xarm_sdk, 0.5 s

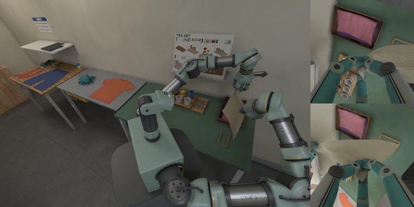R 522 -9 332, 33 49 -81, -80 -31 -51, 0, tips 0 -6 148, 7 2 149, -8 6 149. L 633 156 334, 24 17 -96, -3 -98 -18, 0, tips 0 6 149, 5 -3 147, -8 -7 148. Base. Camera -16 -360 892, 16 74 -66, 94 -31 -13
right.set_servo_cartesian([522.3, -9.2, 332.2, -147.8, 17.1, -58.6])
right.set_gripper_position(0)
right.move_thumb(0.0, -5.6, 147.9)
right.move_index(6.8, 2.5, 148.6)
right.move_middle(-7.6, 6.2, 149.4)
left.set_servo_cartesian([632.8, 155.6, 334.3, -169.3, -13.3, -4.0])
left.set_gripper_position(0)
left.move_thumb(0.0, 5.9, 148.6)
left.move_index(5.1, -3.0, 147.1)
left.move_middle(-8.3, -7.1, 148.4)
base.move(0.0, 0.0, 0.0)

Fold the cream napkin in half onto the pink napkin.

right.set_servo_cartesian([524.1, -10.4, 331.2, -147.9, 17.1, -58.7])
right.set_gripper_position(55)
right.move_thumb(0.0, 8.8, 140.3)
right.move_index(-12.1, -7.2, 136.4)
right.move_middle(12.2, -7.7, 136.2)
left.set_servo_cartesian([634.4, 154.2, 333.0, -169.3, -13.2, -4.0])
left.set_gripper_position(37)
left.move_thumb(0.0, -9.8, 140.1)
left.move_index(-10.1, 5.6, 136.8)
left.move_middle(9.5, 6.0, 136.5)
base.move(-0.2, 0.3, 0.0)
